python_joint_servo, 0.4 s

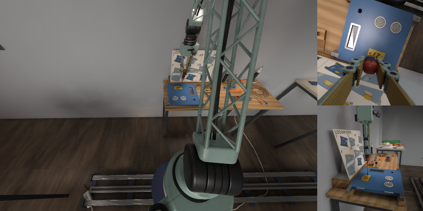R joints 33 36 100 -1 45 166, 675 -421 231, -2 0 -100, 30 95 -1, 31. Torso joints 149. Base. Camera 47 174 774, 56 -30 -77, -47 -88 0
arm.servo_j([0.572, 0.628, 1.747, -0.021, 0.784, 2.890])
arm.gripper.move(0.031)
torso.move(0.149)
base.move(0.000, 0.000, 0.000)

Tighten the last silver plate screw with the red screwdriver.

arm.servo_j([0.571, 0.617, 1.753, -0.023, 0.777, 2.743])
arm.gripper.move(0.022)
